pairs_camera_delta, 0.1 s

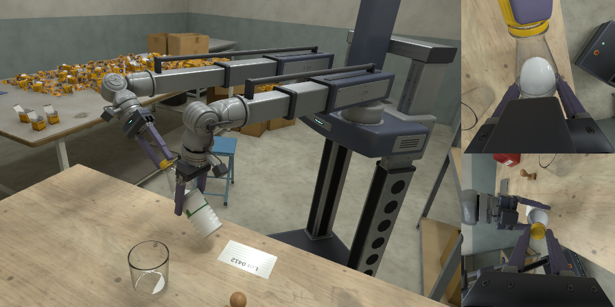R -170 17 808, 58 80 -14, -65 57 50, 30. L -105 127 800, -17 84 51, 61 -31 73, 60. Camera 568, 6 -89 -45

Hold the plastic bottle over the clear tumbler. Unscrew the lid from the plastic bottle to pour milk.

R: position x=+0 y=+0 z=+0 rotation rx=-12.4 ry=-16.7 rz=+2.5 grip=-30 | L: position x=+1 y=-1 z=+0 rotation rx=+0.4 ry=+0.7 rz=-0.5 grip=-8
